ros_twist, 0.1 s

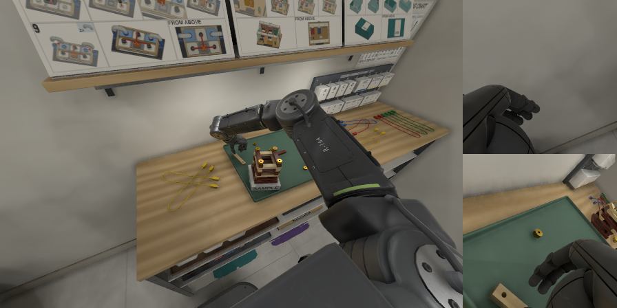R 612 -292 55, -1 0 -100, 17 -99 0, 22, tips 12 22 104, 20 56 105, 5 57 105, -9 34 56, -18 33 50. L 401 520 203, 0 0 -100, -97 -26 0, 81, tips 13 10 103, 18 -89 104, 3 -90 105, -11 -90 102, -24 -88 86. Base. Head -25 44. Camera 128 -33 563, 65 -30 -69, -42 -91 0

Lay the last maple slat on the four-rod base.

right_twist: {linear: {x: 0.001, y: -0.006, z: -0.052}, angular: {x: 0.00, y: 0.00, z: 0.00}}
right_gripper: {position: 0.021}
right_thumb: {thumb_x: 0.000, thumb_y: 0.000, thumb_z: 0.000}
right_index: {index_x: 0.000, index_y: 0.000, index_z: 0.000}
right_middle: {middle_x: 0.000, middle_y: 0.000, middle_z: 0.000}
right_ring: {ring_x: 0.000, ring_y: 0.000, ring_z: 0.000}
right_little: {little_x: 0.000, little_y: 0.000, little_z: 0.000}
left_twist: {linear: {x: 0.000, y: 0.000, z: 0.000}, angular: {x: 0.00, y: 0.00, z: 0.00}}
left_gripper: {position: 0.081}
left_thumb: {thumb_x: 0.000, thumb_y: 0.000, thumb_z: 0.000}
left_index: {index_x: 0.000, index_y: 0.000, index_z: 0.000}
left_middle: {middle_x: 0.000, middle_y: 0.000, middle_z: 0.000}
left_ring: {ring_x: 0.000, ring_y: 0.000, ring_z: 0.000}
left_little: {little_x: 0.000, little_y: 0.000, little_z: 0.000}
cmd_vel: {linear: {x: 0.000, y: 0.000}, angular: {z: 0.00}}
head: {pan: 0.00, tilt: 0.00}
